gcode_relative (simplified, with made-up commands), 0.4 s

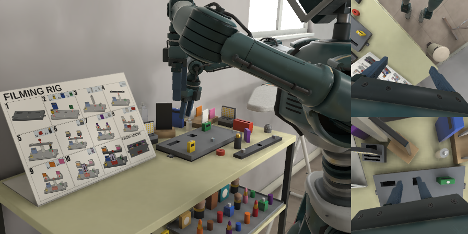R 456 -499 114, 18 -6 -98, -44 -90 -3, 37. L 416 -12 323, 0 0 -100, 0 100 0, 110. Base. Camera 296 927 534, 13 -95 -29, -99 -14 1

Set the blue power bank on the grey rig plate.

T1 G91 G1 X23.2 Y-91.0 Z4.2 A-3.1 B-5.5 C3.5 S37.3
